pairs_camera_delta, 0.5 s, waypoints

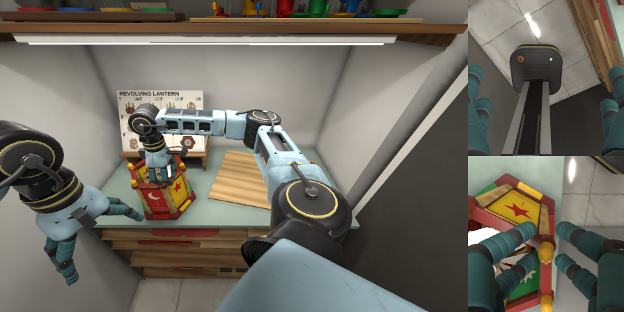R -232 77 578, -1 78 63, 1 63 -78, 17, tips 19 -16 131, 19 17 131, -19 17 131, -19 -17 131. L -262 166 340, 0 78 63, 50 -55 67, 112, tips 19 66 131, 19 -66 131, -19 -66 131, -19 66 131. Base. Head -60 39. Camera 1459, 0 -77 -63

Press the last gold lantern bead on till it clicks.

R: position x=+0 y=-3 z=-3 rotation rx=+0.7 ry=+0.3 rz=-0.4 grip=-13 thumb thumb_x=+0 thumb_y=+6 thumb_z=+0 index index_x=+0 index_y=-7 index_z=+0 middle middle_x=+0 middle_y=-7 middle_z=+0 ring ring_x=+0 ring_y=+8 ring_z=+0 | L: position x=+0 y=+0 z=+0 | base forward=+0 left=+0 turn_left=+0.0 | head pan=+0.1 tilt=+0.1
